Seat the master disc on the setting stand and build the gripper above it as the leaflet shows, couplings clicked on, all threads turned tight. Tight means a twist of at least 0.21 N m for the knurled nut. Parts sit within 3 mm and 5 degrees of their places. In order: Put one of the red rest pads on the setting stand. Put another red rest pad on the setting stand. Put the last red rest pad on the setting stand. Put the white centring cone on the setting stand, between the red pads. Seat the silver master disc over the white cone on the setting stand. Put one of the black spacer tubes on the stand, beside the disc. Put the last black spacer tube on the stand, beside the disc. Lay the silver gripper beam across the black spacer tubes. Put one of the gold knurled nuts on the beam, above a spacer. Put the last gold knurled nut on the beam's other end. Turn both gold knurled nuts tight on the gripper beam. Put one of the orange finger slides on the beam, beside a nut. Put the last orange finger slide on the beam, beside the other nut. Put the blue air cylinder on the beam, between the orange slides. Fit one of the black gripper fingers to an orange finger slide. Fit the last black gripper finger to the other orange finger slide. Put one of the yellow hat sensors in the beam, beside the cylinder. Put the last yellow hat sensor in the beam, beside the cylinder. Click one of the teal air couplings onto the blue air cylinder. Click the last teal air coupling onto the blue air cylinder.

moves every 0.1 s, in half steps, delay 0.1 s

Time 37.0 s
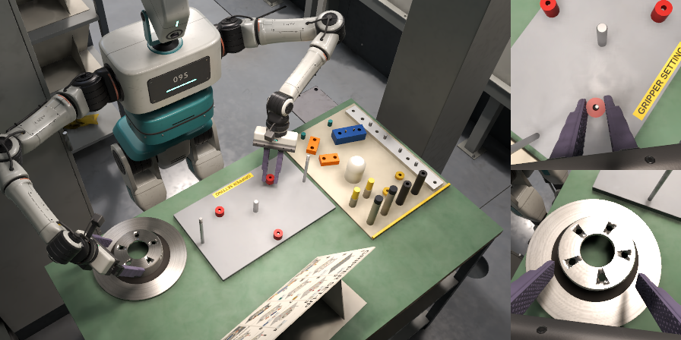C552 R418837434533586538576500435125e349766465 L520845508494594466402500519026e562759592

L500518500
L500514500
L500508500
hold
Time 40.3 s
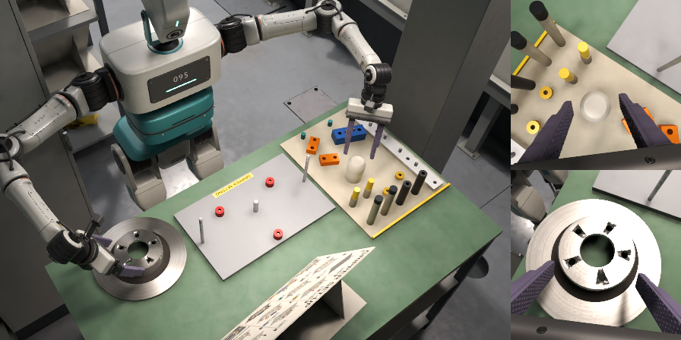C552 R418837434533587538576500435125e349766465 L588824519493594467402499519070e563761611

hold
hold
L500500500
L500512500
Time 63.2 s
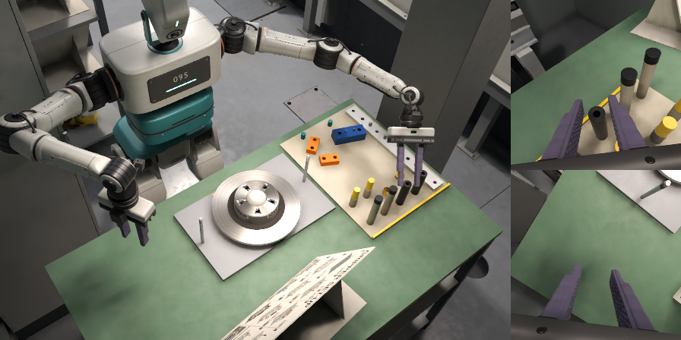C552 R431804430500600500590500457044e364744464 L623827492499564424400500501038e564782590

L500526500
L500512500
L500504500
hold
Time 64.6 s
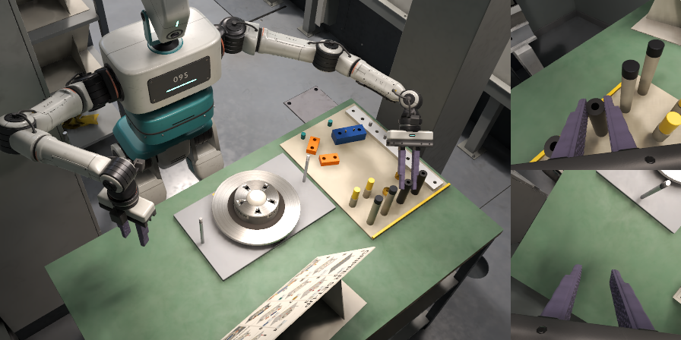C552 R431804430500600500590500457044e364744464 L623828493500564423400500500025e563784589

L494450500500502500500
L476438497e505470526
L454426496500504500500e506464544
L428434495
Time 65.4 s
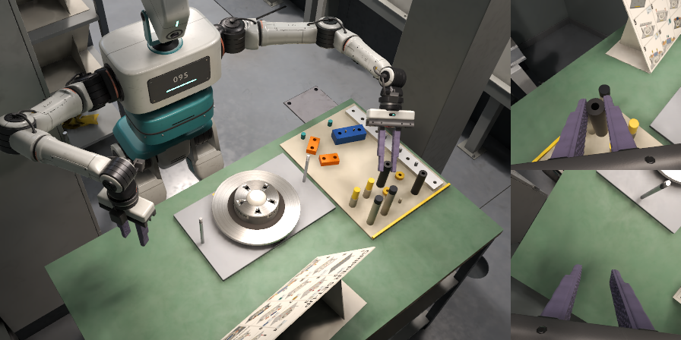C552 R431804430500600500590500457044e365744464 L596806491497564423400500504025e564774609

L390486491500504502500
L387486489500506502500
L389488489
L391488485500504500500
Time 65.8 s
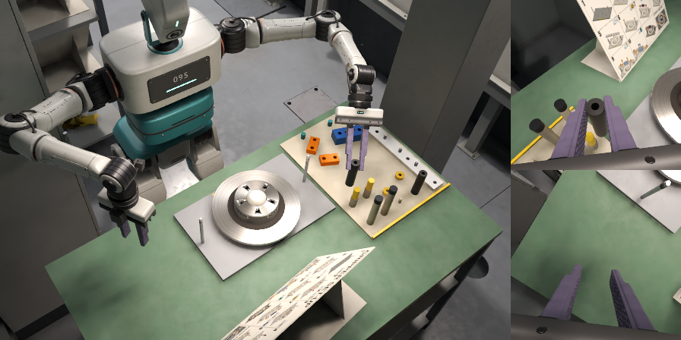C552 R431804430500600500590500457044e365744464 L575803489495564423400500506025e563773613

L391486483500506500500e501486488
L391486479e503484476
R500502500 L393486476500504502500e503482468
L393486472500504502500e504486456
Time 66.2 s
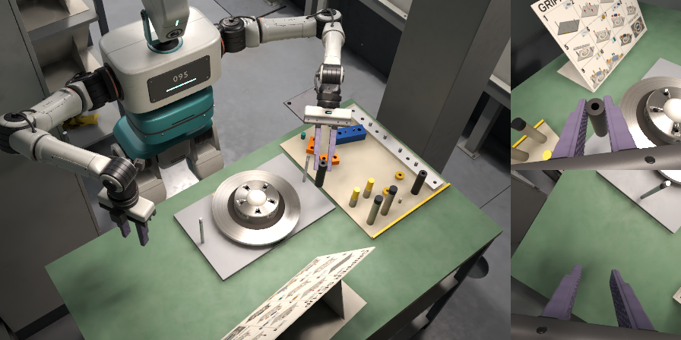C552 R431804430500600500590500457044e364744464 L551801485493564424400501509025e564771611

L395486470500504502500e504484448
L394488466500504500500
L396488464500504500500
L398486460
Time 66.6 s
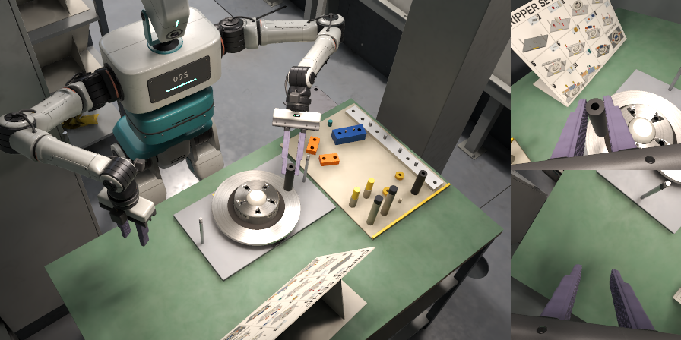C552 R431804430500600500590500457044e365744464 L528798479491564424401500512025e564767600

L400486456500504502500
L400486454e478472409
L402486452498504500500
L404486452
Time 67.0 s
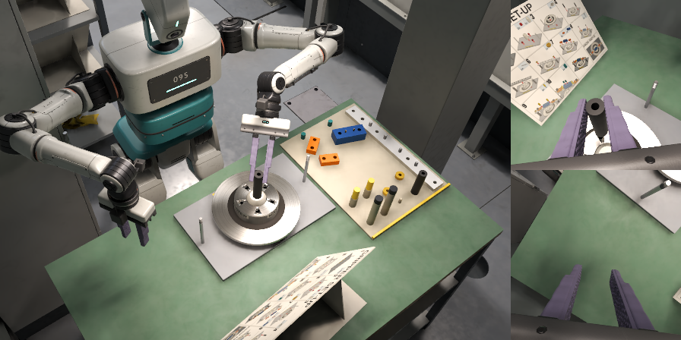C552 R431804430500600500590500457044e365744464 L503795468489564424401500514025e559760576

L404486450500504500500
L404486450500504500500e448472412
L404486452
L408492454498502500500
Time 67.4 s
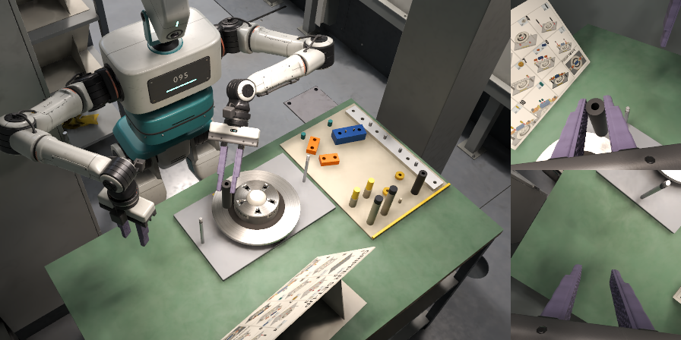C552 R431804430500600500590500457044e365744464 L484792458487565425401500516025e551757560

L418502459498504500500
L447514474
L478520489
L496514496
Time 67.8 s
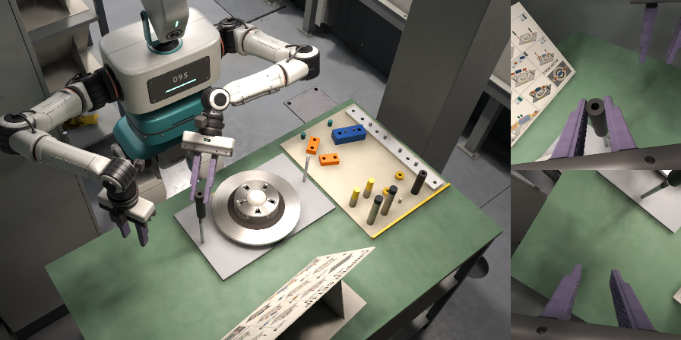C552 R431804429500600500590500457044e365744464 L469793451486564425402500518025e540755547

L500506500
hold
hold
L500504500
L500510500502500500500
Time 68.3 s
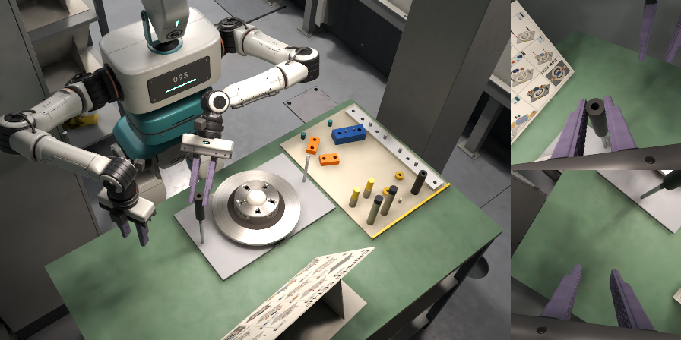C552 R431804430500600500590500457044e364744464 L469795451486564424402500518025e540756546

L500514500
L500518500
L500522500
L500524502
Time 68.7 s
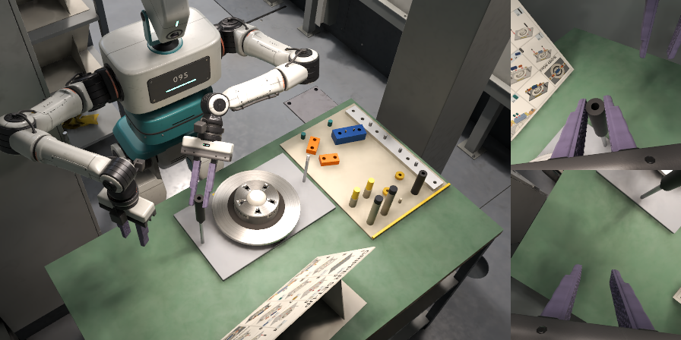C552 R431804430500600500590500457044e364744464 L469798451486565425402500518025e540758545

L500524502
L500522500
L500514500
hold
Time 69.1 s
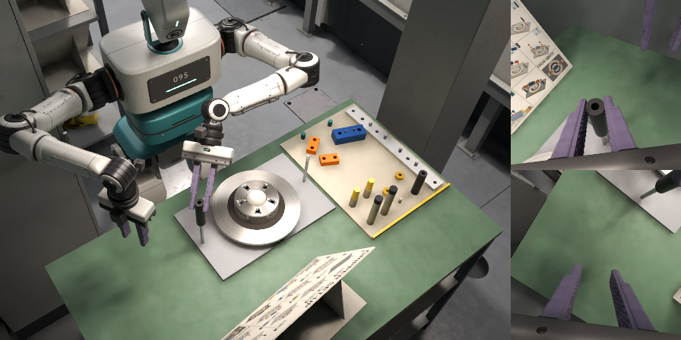C552 R431804430500600500590500457044e364744464 L469803451486565425402500518025e540761545

hold
L500522500e502506500
L500546500e502516498
L500558500
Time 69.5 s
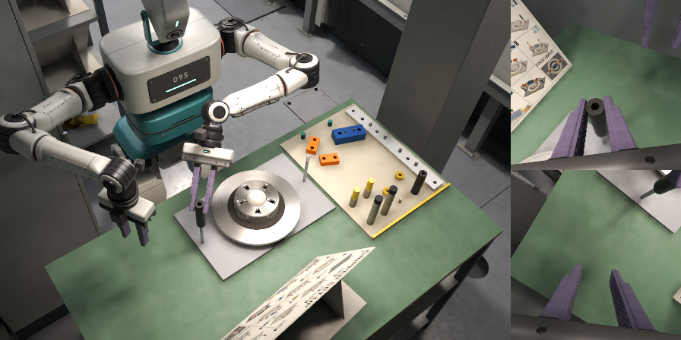C552 R431804430500600500590500457044e364744464 L469805451486565425402500518025e540761545

L500560500
L500560502
L500560502
L500556500
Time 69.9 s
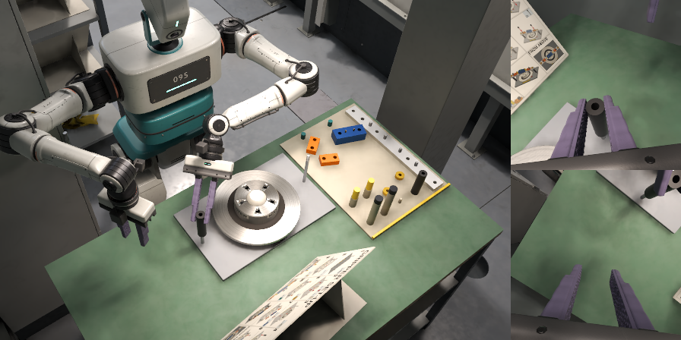C552 R431804430500600500590500457044e364744464 L469818451486565425402500518025e541769544

L500550500
L500536500e498518498
L500522500500500500510e500508500
L500510500500500500509
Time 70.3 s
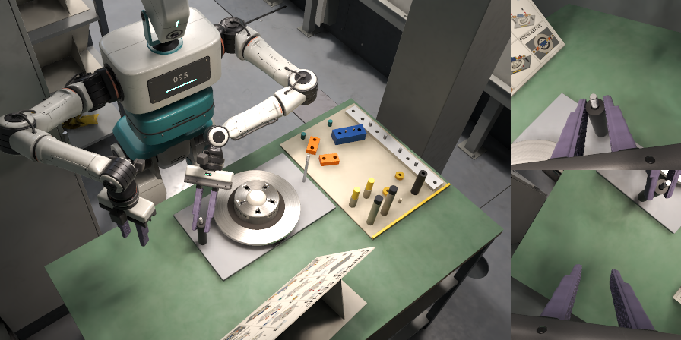C552 R431804430500600500590500457044e364744464 L469829451486565425402500518025e540776544

hold
hold
hold
hold
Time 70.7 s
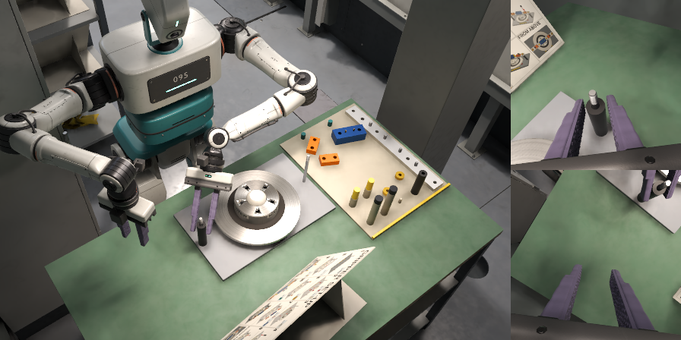C552 R431804430500600500590500457044e364744464 L469830451486565425402500518034e540776544

L500494500
L500474500
L500450500
L500444502
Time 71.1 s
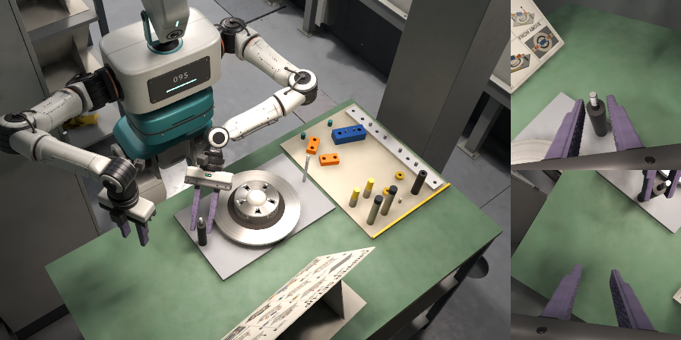C552 R431804430500600500590500457044e364744464 L469828451486565425402500518034e540775544

L502444502500498500500e498458502
L508434502502496500500
L512416503502494500500
L526408509502490500500
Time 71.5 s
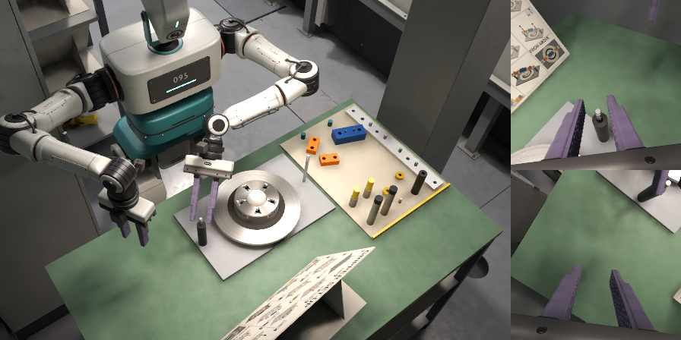C552 R431804430500600500590500457044e365745464 L470815451487565425401500517034e541766544

L541408516504490500500
L557416524504490500500
L573430529504490500500e528460549
L586454534504490500500e536474559
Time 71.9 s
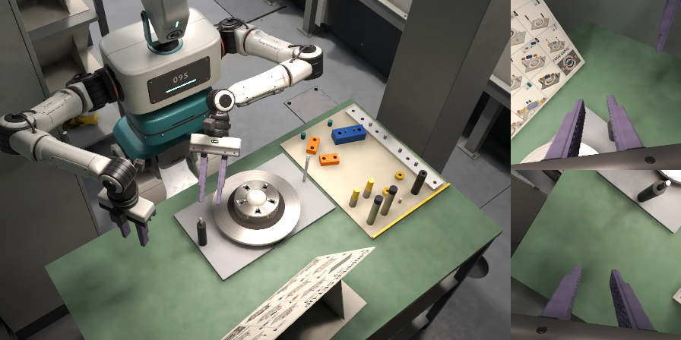C552 R431804430500600500590500457044e365744464 L479795455493567426400500509034e543756550

L596472540504490500504
L596490540504490500500
L594500538502490500500
L584510535502492500500
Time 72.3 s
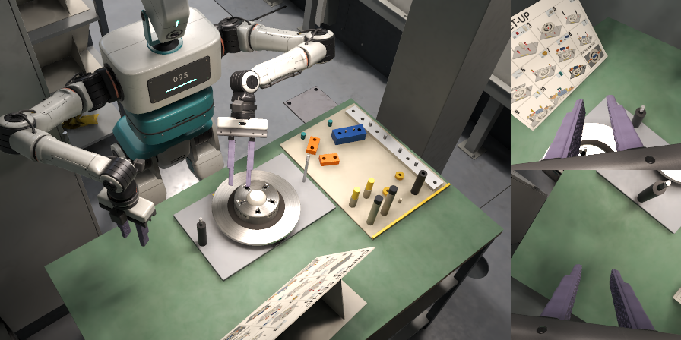C552 R431804430500600500590500457044e364744464 L499788463498568427400499502035e553753564

L573514531504494500500
L571516529504494498500
L577516529502494498500e521514559
L588520534502494500500e519516565
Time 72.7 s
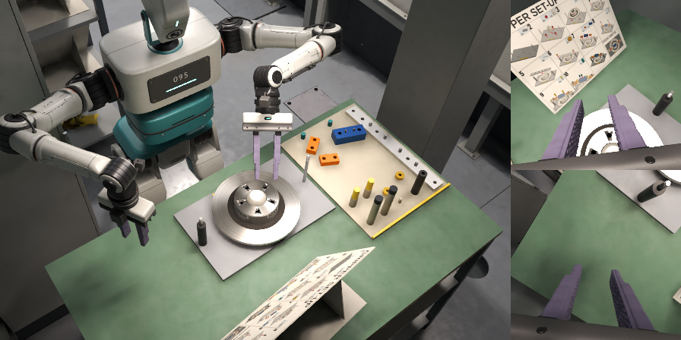C552 R431804430500600500590500457044e364744464 L516790470502570428400500497038e559758577

L596520538502494500500e517520569
L600522538502492500500
L600524536504492500500
L602522534504492500500
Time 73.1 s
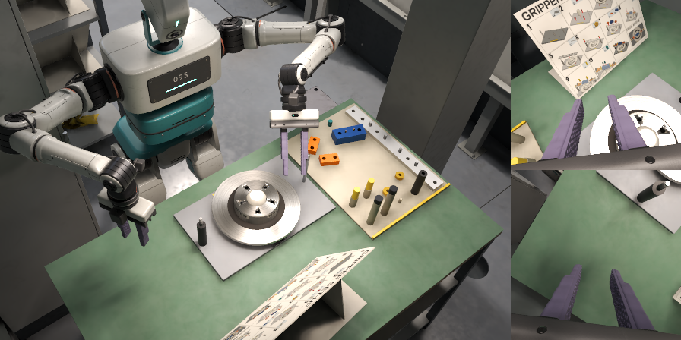C552 R431804430500600500590500457044e364744464 L536795477506571429400500492038e563762592

L601520532502492500500
L601520532502492500500
L601522532504492500500
L603522530502492500500
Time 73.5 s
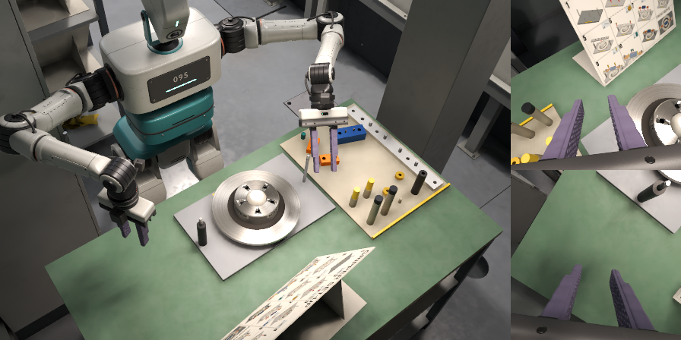C552 R431804430500600500590500457044e364744464 L559800485509572431401500486038e564767603

L603522530502492500500e497504528
L603522530502492500500
L603520526502492500500
L603522526504492500500
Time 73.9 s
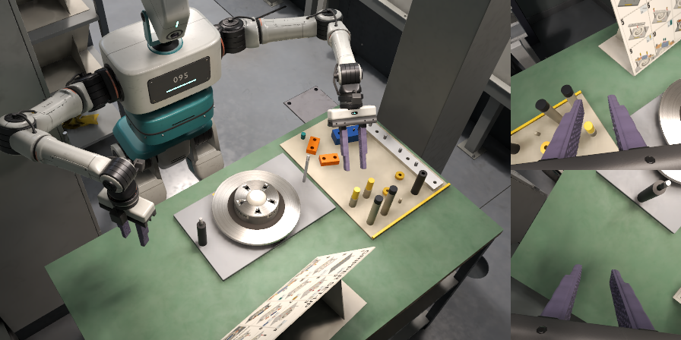C552 R431804430500600500590500457044e365744464 L581804491513573433402500481038e564769609

L605522526502492500500
L603522526502492500500
L603522524502492500500
L603522524502492500500
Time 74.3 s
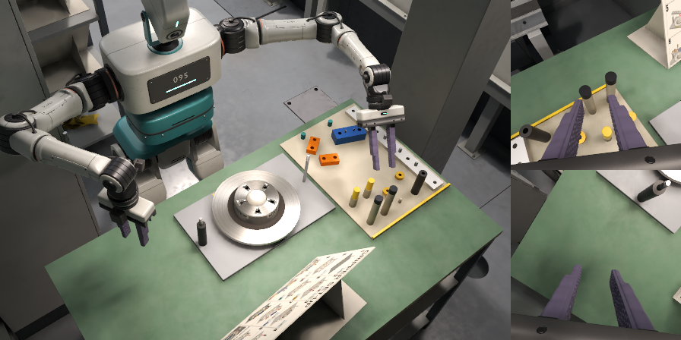C552 R431804430500600500590500457044e365744464 L604809496516575435403499476038e564771608

L605522524502492498500
L603524524504492498500
L597526522504490500500
L573530517502492500500
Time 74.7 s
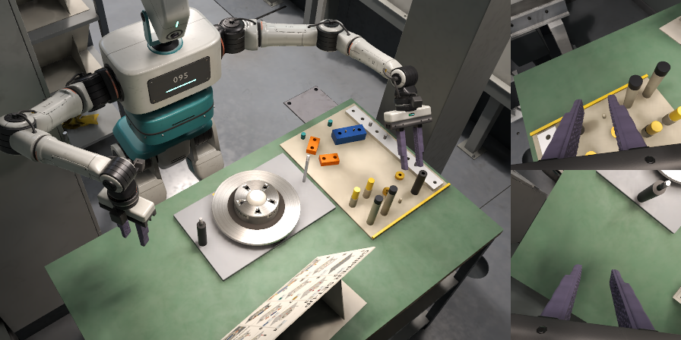C552 R431804430500600500590500457044e364744464 L627814501519576438404500471038e565773599

L546532510502494498500
L522518505
L506506500
L502500500
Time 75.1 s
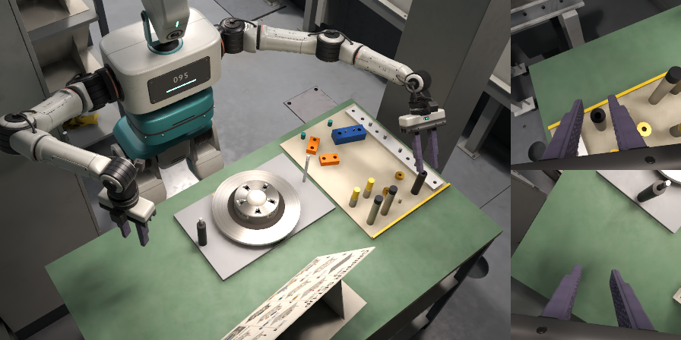C552 R431804430500600500590500457044e364744464 L638820504521577439406500467038e564774590

hold
L500502500
L500516500
L500534502
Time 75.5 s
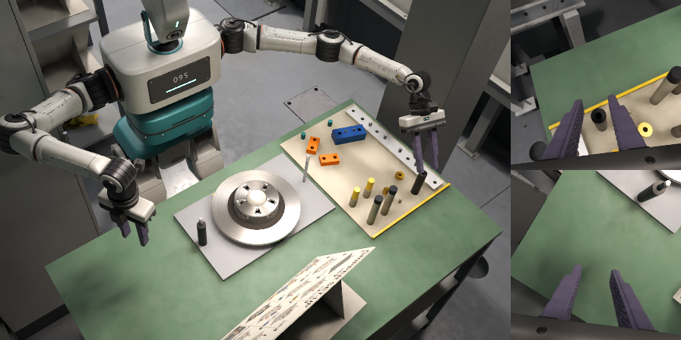C552 R431804430500600500590500457044e365744464 L638821504522577440406500467038e564775590

L500542500
L498544500
L498536500
L500526500
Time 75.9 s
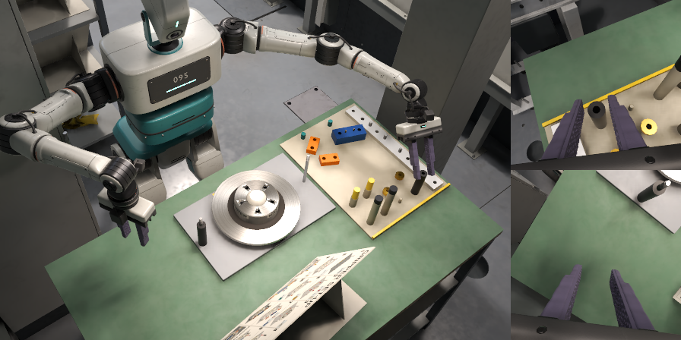C552 R431804430500600500590500457044e365744464 L638830504522577440406500467038e564778591

hold
hold
L500500500
L500500500500500500462
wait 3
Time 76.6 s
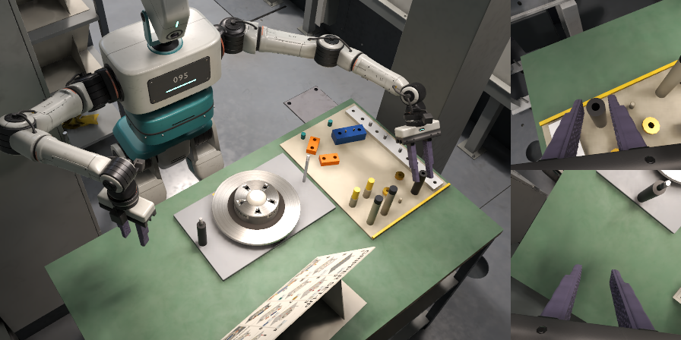C552 R431804430500600500590500457044e365744464 L638832504522577440406500467038e564780590

hold
hold
L500488500
L500464500
